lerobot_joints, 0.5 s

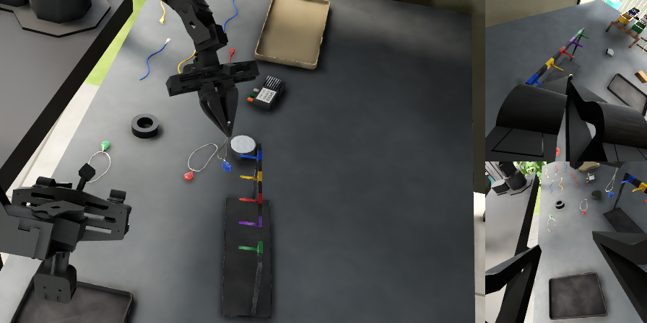R joints 18 15 91 58 72 83, 442 -176 236, -10 81 -58, 99 12 -1, 66. L joints 35 31 73 36 26 137, 573 54 198, 51 -66 -56, -79 -62 1, 0. Camera 788 -796 1034, -15 68 -72, 96 28 7
{"right_j1.pos": 17.7, "right_j2.pos": 14.6, "right_j3.pos": 91.2, "right_j4.pos": 57.5, "right_j5.pos": 72.4, "right_j6.pos": 83.2, "right_grip.pos": 100, "left_j1.pos": 34.5, "left_j2.pos": 31.2, "left_j3.pos": 73.0, "left_j4.pos": 36.4, "left_j5.pos": 25.5, "left_j6.pos": 136.8, "left_grip.pos": 0}

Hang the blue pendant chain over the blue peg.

{"right_j1.pos": 17.7, "right_j2.pos": 14.6, "right_j3.pos": 91.2, "right_j4.pos": 57.5, "right_j5.pos": 72.4, "right_j6.pos": 83.2, "right_grip.pos": 99, "left_j1.pos": 36.8, "left_j2.pos": 30.0, "left_j3.pos": 75.5, "left_j4.pos": 24.0, "left_j5.pos": 19.4, "left_j6.pos": 152.3, "left_grip.pos": 0}
